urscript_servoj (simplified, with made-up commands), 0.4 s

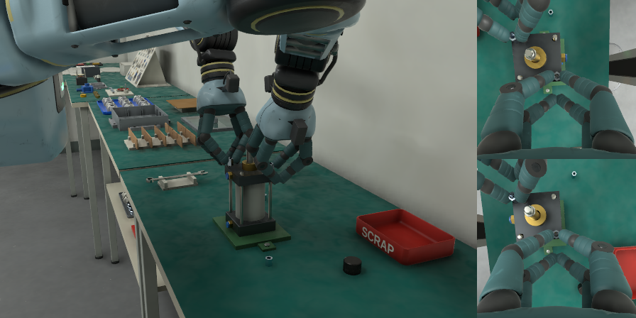R joints 108 47 -114 114 108 -54 63, 433 -74 124, 2 41 -91, 100 -7 0, 5, tips 18 -10 131, 19 10 130, -19 6 128, -19 -5 129. L joints 114 35 -117 118 -71 50 -110, 384 17 125, -3 -36 -93, -100 6 0, 5, tips 18 11 130, 19 -10 130, -19 -5 128, -19 6 128. Torso joints 657. Base. Camera 120 -714 359, 35 89 -29, 93 -36 -1
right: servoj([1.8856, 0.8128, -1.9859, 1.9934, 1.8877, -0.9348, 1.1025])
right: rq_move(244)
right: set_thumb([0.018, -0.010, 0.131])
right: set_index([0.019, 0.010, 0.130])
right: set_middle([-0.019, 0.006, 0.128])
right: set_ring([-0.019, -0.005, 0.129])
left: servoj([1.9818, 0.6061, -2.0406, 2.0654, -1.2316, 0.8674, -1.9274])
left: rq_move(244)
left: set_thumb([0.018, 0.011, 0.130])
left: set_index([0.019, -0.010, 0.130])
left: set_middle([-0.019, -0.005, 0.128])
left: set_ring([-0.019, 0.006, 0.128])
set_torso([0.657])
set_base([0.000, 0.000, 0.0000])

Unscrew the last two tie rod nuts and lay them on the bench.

right: servoj([1.6966, 0.4848, -1.8067, 1.4438, 2.1354, -1.4526, -0.1199])
right: rq_move(254)
right: set_thumb([0.018, 0.001, 0.125])
right: set_index([0.019, -0.006, 0.122])
right: set_middle([-0.019, -0.007, 0.122])
right: set_ring([-0.019, 0.008, 0.122])
left: servoj([2.2407, 0.3540, -2.1542, 2.2944, -1.6896, 0.8195, -0.2183])
left: rq_move(255)
left: set_thumb([0.018, -0.003, 0.123])
left: set_index([0.019, 0.012, 0.118])
left: set_middle([-0.019, 0.011, 0.119])
left: set_ring([-0.019, -0.009, 0.120])
set_base([0.000, 0.000, -0.0002])
